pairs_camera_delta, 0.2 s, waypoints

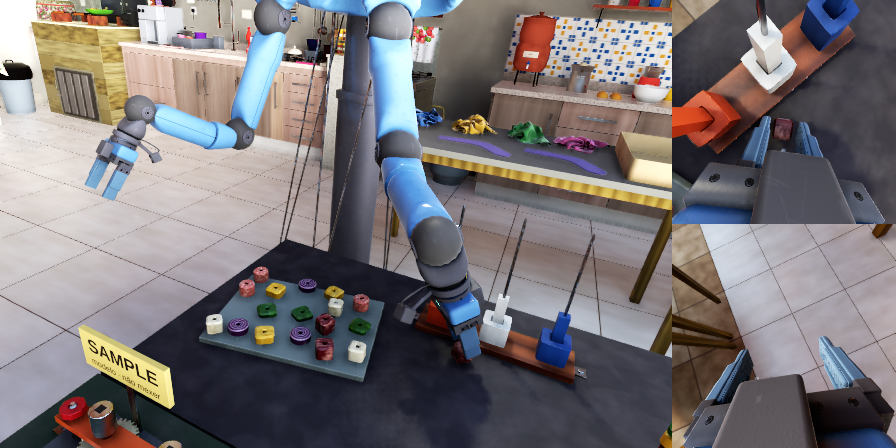R -597 -90 1090, -43 90 -5, -75 -33 58, 94. L 225 204 751, 34 80 49, 22 44 -87, 38. Base. Camera 536, 6 -90 -43

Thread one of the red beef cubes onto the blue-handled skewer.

R: position x=+0 y=+0 z=+0 | L: position x=-1 y=+16 z=+9 rotation rx=-0.1 ry=+0.0 rz=+0.2 | base forward=+0 left=+0 turn_left=+0.0
